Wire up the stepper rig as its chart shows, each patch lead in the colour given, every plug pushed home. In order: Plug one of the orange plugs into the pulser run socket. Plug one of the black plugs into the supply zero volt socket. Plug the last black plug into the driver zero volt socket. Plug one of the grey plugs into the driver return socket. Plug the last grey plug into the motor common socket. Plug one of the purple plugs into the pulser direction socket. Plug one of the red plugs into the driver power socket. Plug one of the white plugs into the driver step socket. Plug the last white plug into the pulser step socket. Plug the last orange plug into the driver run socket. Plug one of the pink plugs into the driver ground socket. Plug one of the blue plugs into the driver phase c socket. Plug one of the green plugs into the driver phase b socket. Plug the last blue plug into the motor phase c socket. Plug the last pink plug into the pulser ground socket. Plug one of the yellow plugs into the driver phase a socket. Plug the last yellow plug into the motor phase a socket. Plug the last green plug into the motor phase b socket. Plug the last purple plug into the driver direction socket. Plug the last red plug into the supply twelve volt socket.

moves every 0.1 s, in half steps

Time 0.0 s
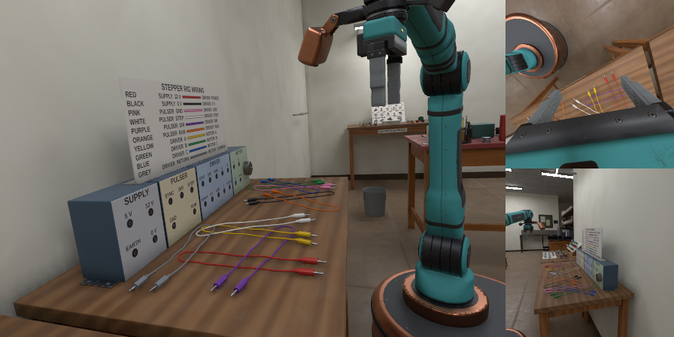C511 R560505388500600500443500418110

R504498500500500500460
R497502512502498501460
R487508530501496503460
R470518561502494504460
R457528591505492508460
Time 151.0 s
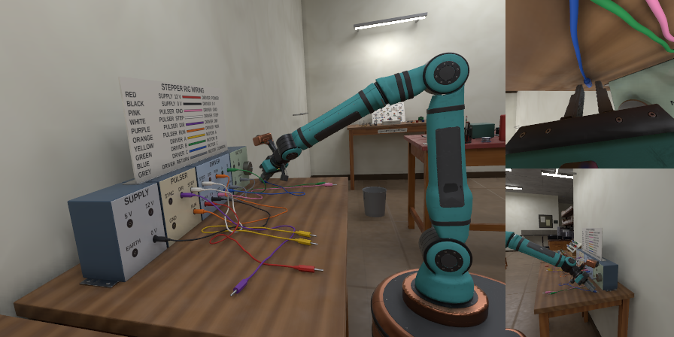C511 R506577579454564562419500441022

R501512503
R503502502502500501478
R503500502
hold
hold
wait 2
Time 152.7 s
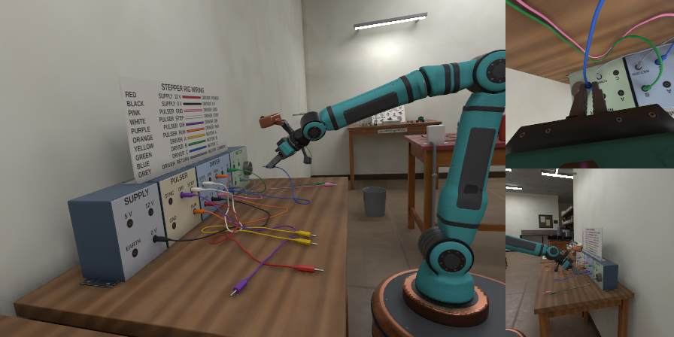C511 R512557544430563534457501410011

R427540426497462501500
R414548465497476501500
R414546495
R422542509
R434534517
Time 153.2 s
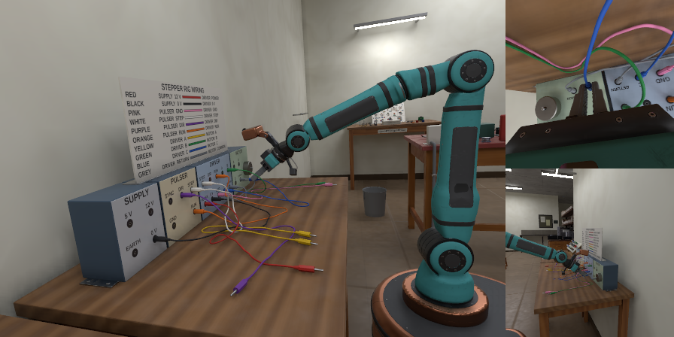C511 R494566538426563523470500405011

R446526517
R465516512
R483504506
hold
hold
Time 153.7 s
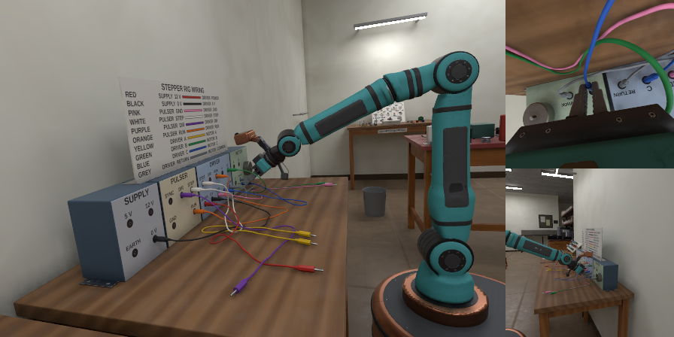C511 R487569540426563523470500405011

hold
R497496501
R495492501
R489492503
R489494503
R486496503
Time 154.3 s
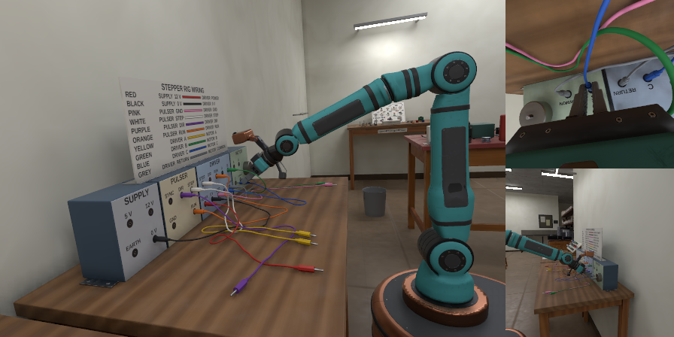C511 R485569540426563523470500405011

R486496503
hold
hold
R500496500
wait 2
R493496503
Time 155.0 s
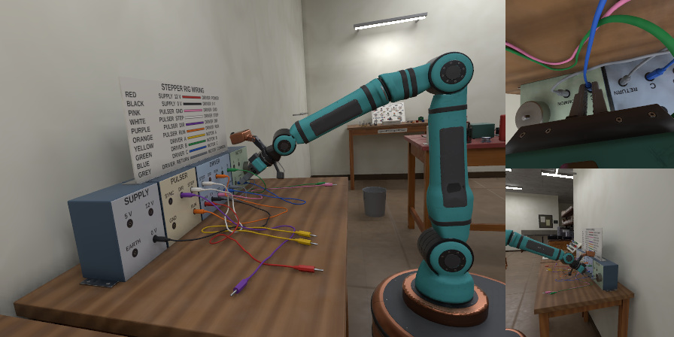C511 R484569541426563524470500405011

R485496505
R479496508
R477496507
hold
hold
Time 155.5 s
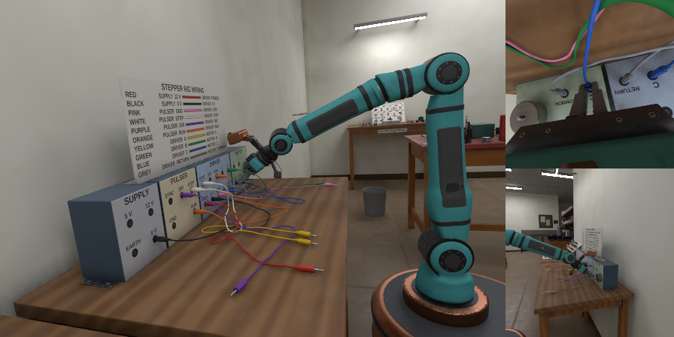C511 R481569542427564523470500405011

R492496502
R497498501
R498498499
hold
hold
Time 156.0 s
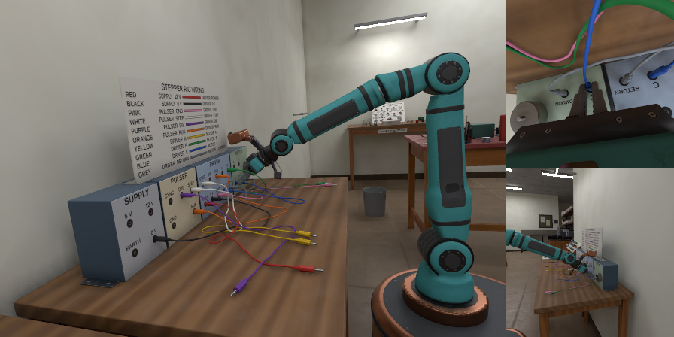C511 R481569542426564524469500405011

R500496500
R503496499502498501514
R503496499502498501511
hold
R503496499499500502500
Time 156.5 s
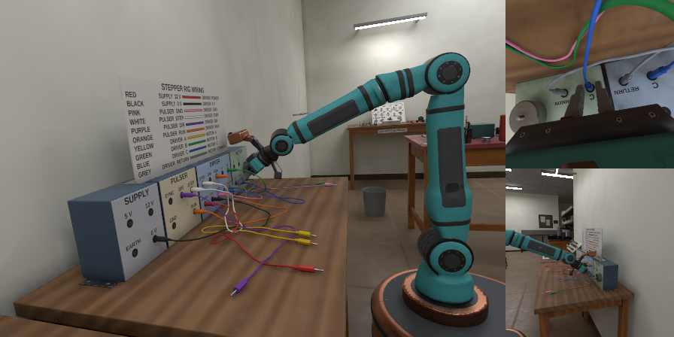C511 R481569542426563523470501405022

R505496499499500502514
R523494493
R545492487
R573484479499494497500
R589480476500486496500
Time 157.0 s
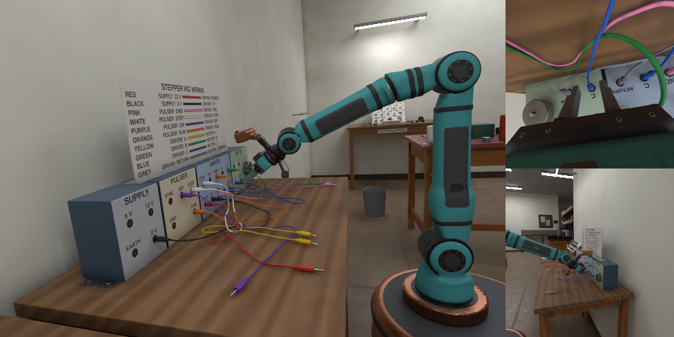C511 R490567539426564522472500404036

R581476481500476493500
R560478489498470492500
R542480492496466491500
R535480493496466491500
R540478491500458488500
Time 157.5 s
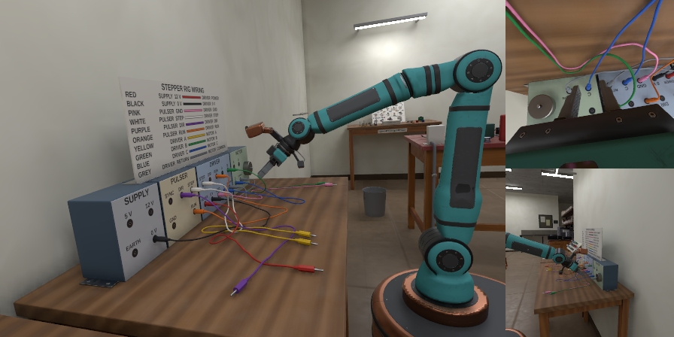C511 R502563537427568504495500400036

R553470492502442485500
R570464493502426480500
R583458494506412478500
R592456494509404477500
R599462498513398475500
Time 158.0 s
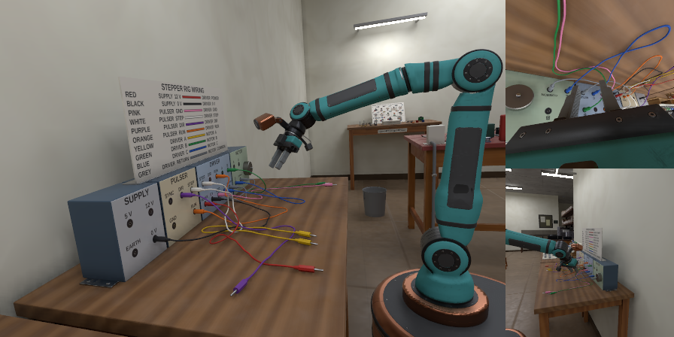C511 R518555535447579468553502415036

R601470502517396475500
R604486506521394477500
R604498509523394481500
R605512511525396485500
R604524513528396489500
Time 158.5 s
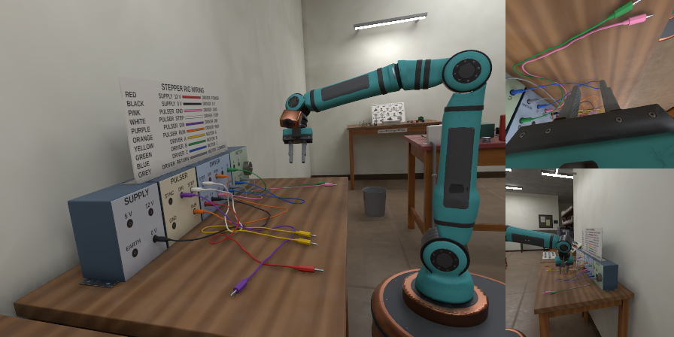C511 R541554537490590458598502480036

R602534517529396494500
R598540519529396499500
R591540519528400503500
R582538519526408506500
R568532515521424508500
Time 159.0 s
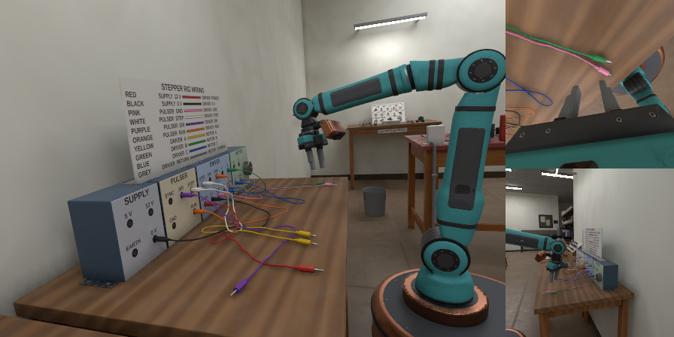C511 R561562541511597480584502554036

R553526513516442505500
R532516510510464503500
R516508505506482501500
hold
hold
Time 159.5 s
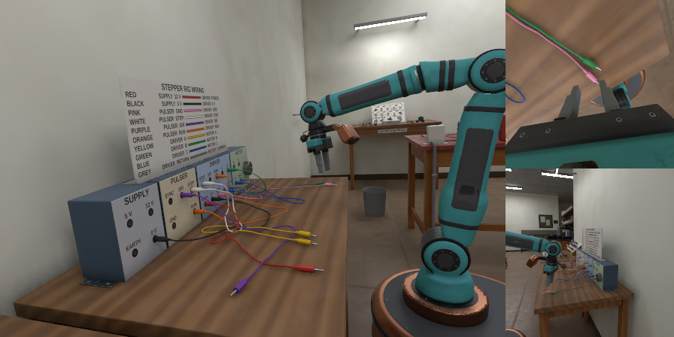C511 R566565542512599488570501571036

R503498499501500498500
hold
hold
R507514497491500492500
R511530493481498482500
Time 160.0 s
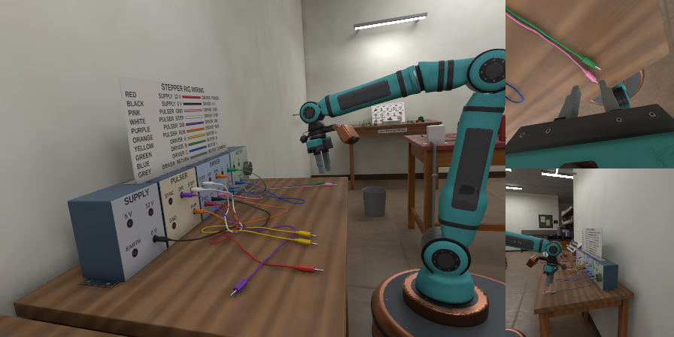C511 R567567542515598485570500571036

R516550489469498470500
R517558487464496462500
R513554489470498468500
R509542493480498479500
R505522496
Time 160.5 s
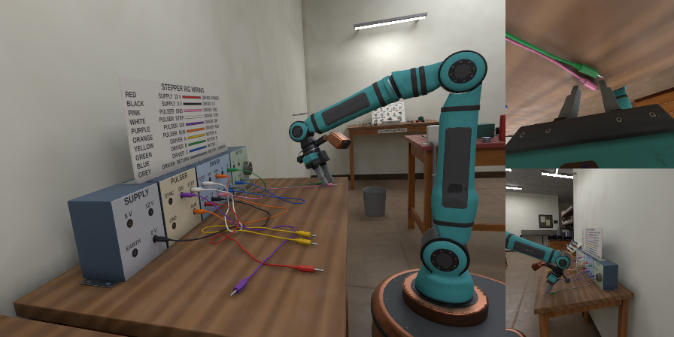C511 R569578540536587466569500573036

R504510498498500496480
hold
R501498498500500500500
hold
R501498498500502500500
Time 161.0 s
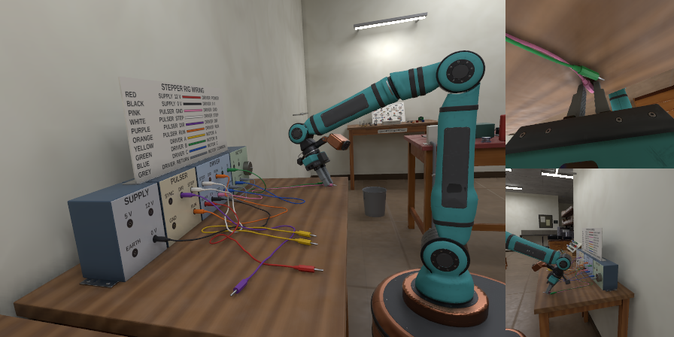C511 R569579540536587466569500573016

R501498498498514499500
R499498497495526497500
R498498496490542494500
R496498495484550488500
R496496495474554485500
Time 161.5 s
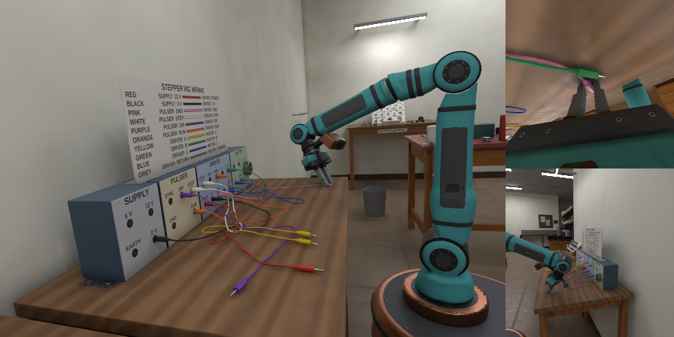C511 R569579539530582451585500552016

R496496495468550483500
R498496496469540486500
R499496497473528491500
R499498497482516494500
R500498500490508497492
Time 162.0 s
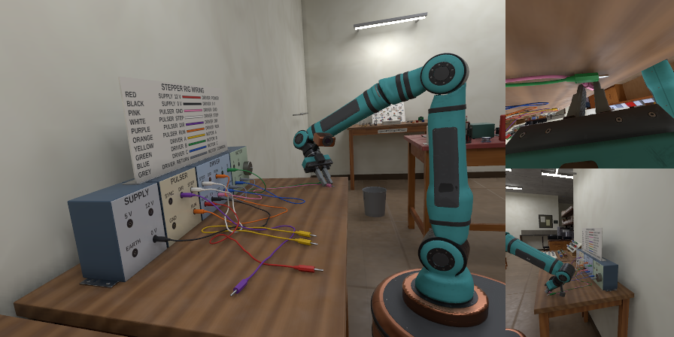C511 R568578539522567429596500529016

R501498498498502499492
R501498498500500500493
R501498498502500501494
R501498498500500500494
R501498498500500500494
hold
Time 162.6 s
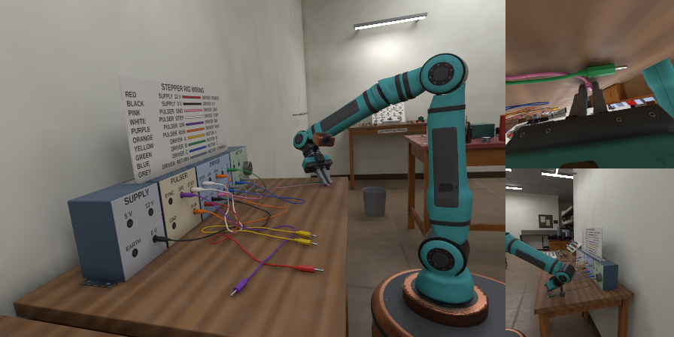C511 R568578539522567429596500529011

hold
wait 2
R502478501510502503500
R501456498519506507500
R504428486530514509500
R504414465531522507500
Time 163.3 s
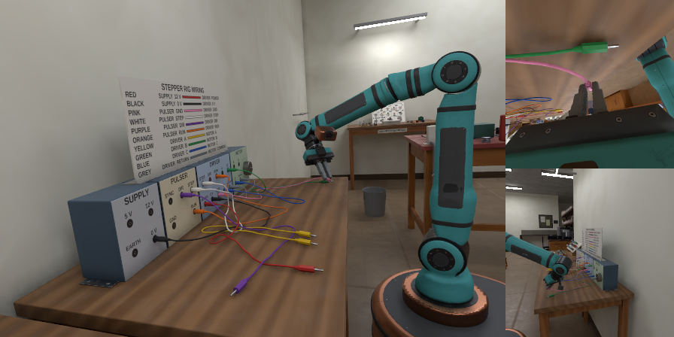C511 R568570538516576437597500524011

R509412426523536504500
R507418390510548503500
R490434364499558502500
R465448356493564503500
R438466358491566504500
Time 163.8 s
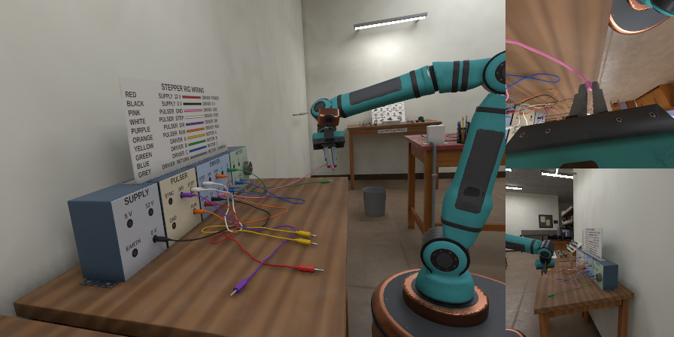C511 R565555512491580441599499484011

R420474364490566506500
R410484374491564507500
R406486384491562507500
R410490390493560508500
R415490396493558508500
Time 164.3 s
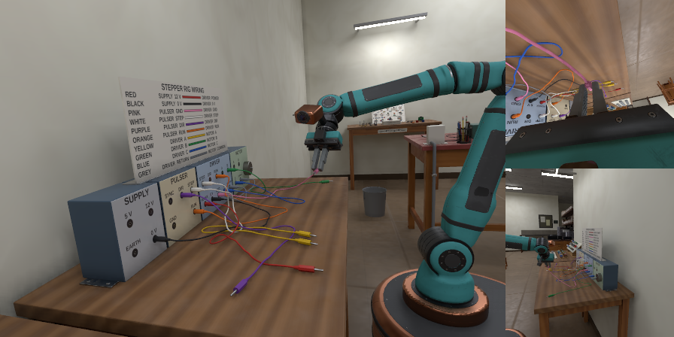C511 R546552485462577448580499441011

R419492398496554507500
R419494402496552507500
R417496404496552507500
R418496407496552507500
R423494410496548507500
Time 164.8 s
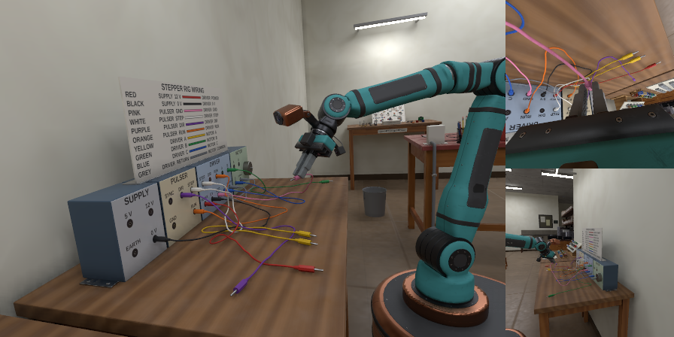C511 R528551464442574466550500413011

R430492414498544508500
R434492416498544508500
R434494419499544506500
R432494420499542506500
R426500421499544506500
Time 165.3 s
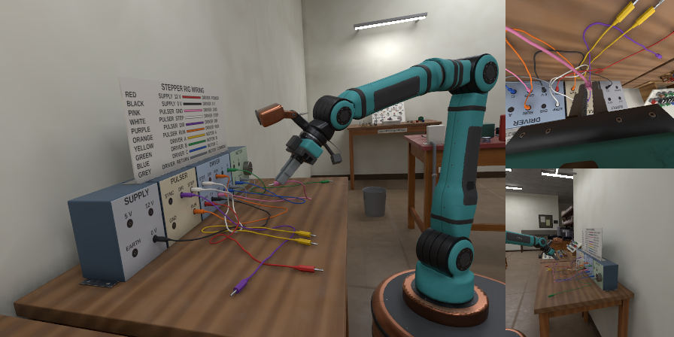C511 R512550446431571487519500402011

R407508419499548506500
R386518418500552507500
R369530427500552507500
R364536442500548507500
R366538462500538507500
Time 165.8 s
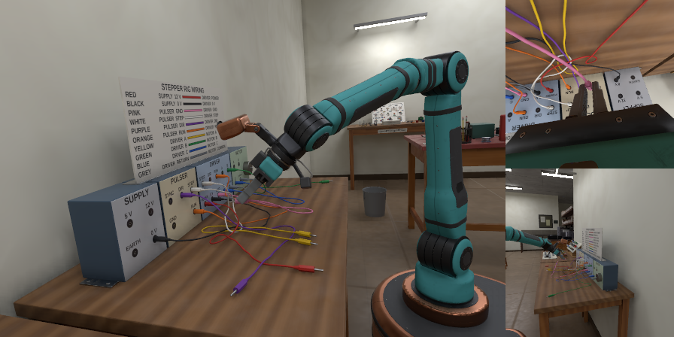C511 R486555430428568514481500402011

R376540482501528505500
R392540498501518503500
R407538512
R418536521
R426532523
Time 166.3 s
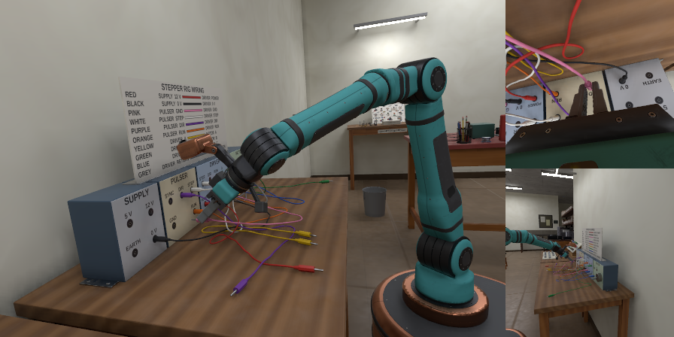C511 R462565430429567522471500404011

R434528521
R449522516
R471514510
R487502506
hold
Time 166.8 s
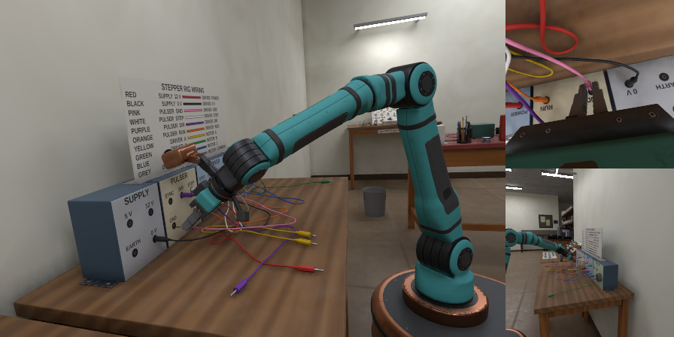C511 R453569433429567522471500404011

hold
R503498499
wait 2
R502496501501502503500
R499494502
R495494504
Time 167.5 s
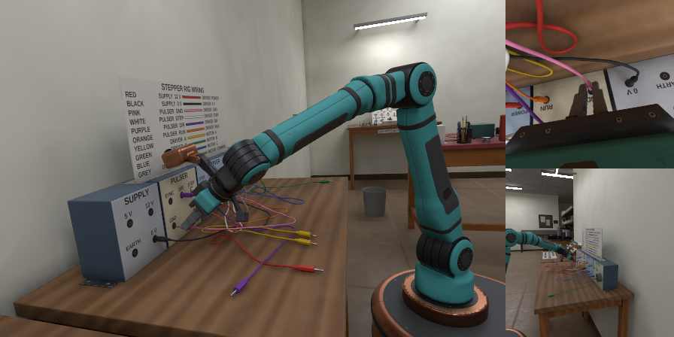C511 R453569433429566522470500405011

R491496507
R489496507
R490498506
R491496504
hold
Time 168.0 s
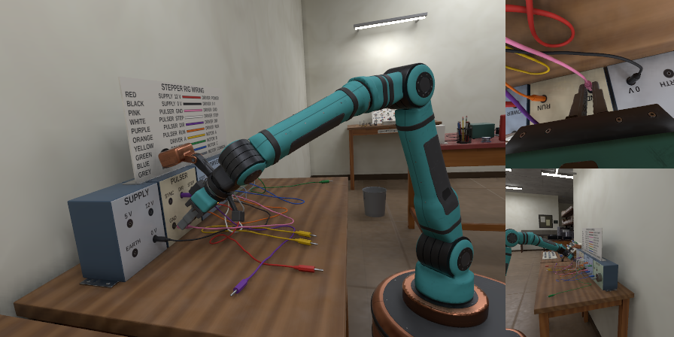C511 R450569434429566523470500405011

hold
R502498501
hold
R499498502
R493498503
R485498505
R479498508
R479498508
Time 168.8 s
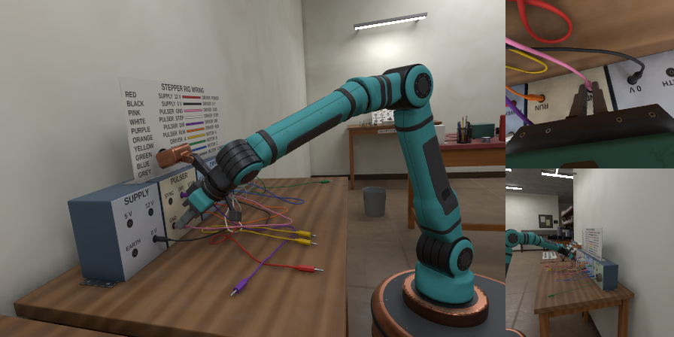C511 R449569434429567523470500405011

R483498509
hold
R498498503
R502496501
hold
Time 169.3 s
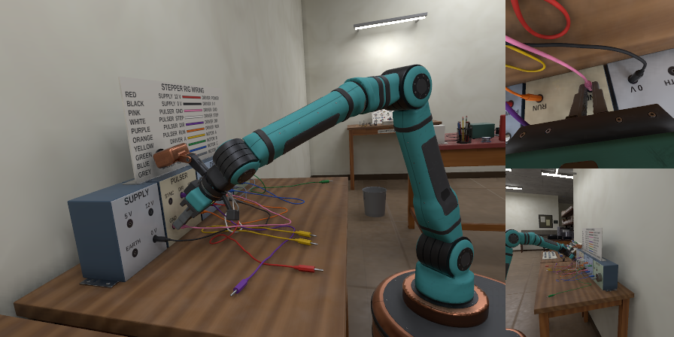C511 R448569435429567522470500405011

R503496502
R503496502501500503500
hold
hold
R501496503502500501514
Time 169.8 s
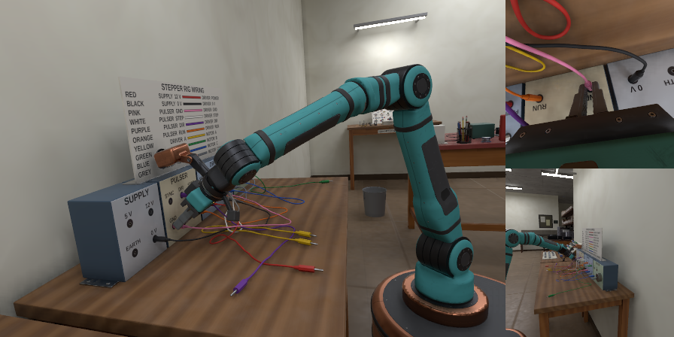C511 R448569435428566522470500404011

R502496501502500501511
R502496501
hold
R507496500
R525494494
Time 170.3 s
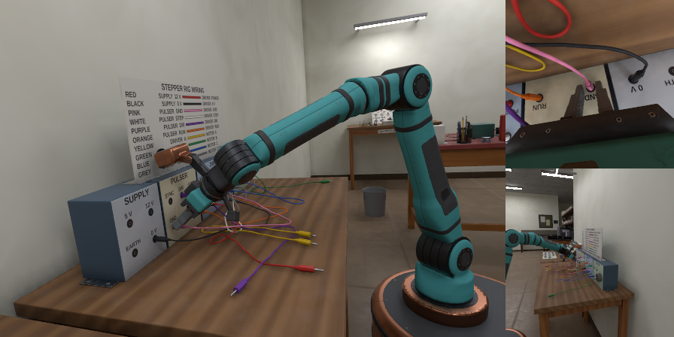C511 R448569435428566523470500404022

R546490486
R575486475500494500500
R598484468499484497500
R618482459499460495500
R627480455498438492500
